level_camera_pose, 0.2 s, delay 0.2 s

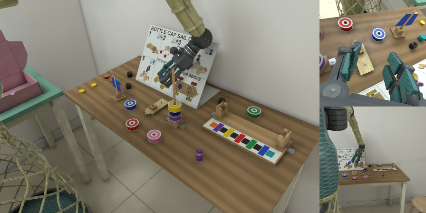R -21 582 967, -71 70 -12, -17 1 99, 55. Camera 721, -5 61 79, 100 7 0
R495646492429570488483501599055

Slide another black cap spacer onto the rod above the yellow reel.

R475653507430571493491501600055
